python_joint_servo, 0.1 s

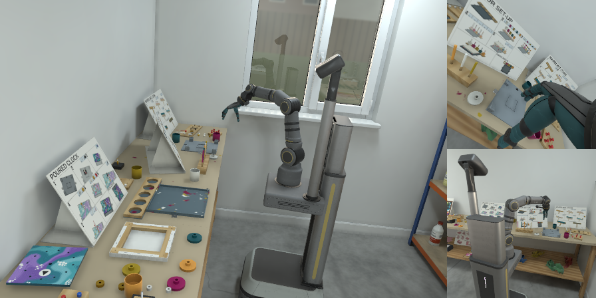R joints 31 7 -12 86 28 60 -48, 446 -244 1056, 0 0 -100, 100 -5 0, 81, tips 13 -8 104, 18 86 105, 3 87 105. Torso joints 447. Base. Camera 165 1860 1625, 14 -93 -34, -98 -18 9
arm.servo_j([0.545, 0.119, -0.206, 1.499, 0.488, 1.052, -0.833])
arm.gripper.move(0.081)
arm.move_thumb(0.013, -0.008, 0.104)
arm.move_index(0.018, 0.086, 0.105)
arm.move_middle(0.003, 0.087, 0.105)
torso.move(0.447)
base.move(0.000, 0.000, 0.000)

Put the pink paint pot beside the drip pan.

arm.servo_j([0.525, 0.161, -0.221, 1.571, 0.443, 0.878, -0.706])
arm.gripper.move(0.074)
arm.move_thumb(0.013, -0.003, 0.104)
arm.move_index(0.018, 0.081, 0.105)
arm.move_middle(0.003, 0.082, 0.105)
